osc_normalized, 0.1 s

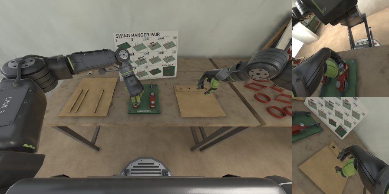R 435 -288 119, -1 -1 -100, 97 25 -1, 24, tips 15 27 124, 24 66 125, 6 66 125, -10 40 66, -21 39 59. L 416 62 53, -4 -3 -100, 85 52 -5, 10, tips 15 -35 124, 23 -59 125, 6 -61 125, -10 -43 56, -22 -42 51. Base. Head 0 50. Camera 99 -2 463, 64 0 -77, 0 -100 0

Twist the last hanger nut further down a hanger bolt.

[0.000, 0.000, 0.000, 0.000, 0.000, 0.000, 0.50, 0.000, 0.000, 0.000, 0.000, 0.000, 0.000, 0.000, 0.000, 0.000, 0.000, 0.000, 0.000, 0.000, 0.000, 0.000, 0.003, -0.003, 0.000, -0.001, -0.003, -0.286, 1.00, 0.000, 0.000, 0.000, 0.000, 0.000, 0.000, 0.000, 0.000, 0.000, 0.000, 0.000, 0.000, 0.000, 0.000, 0.000, 0.000, 0.000, 0.000, 0.000, 0.000]
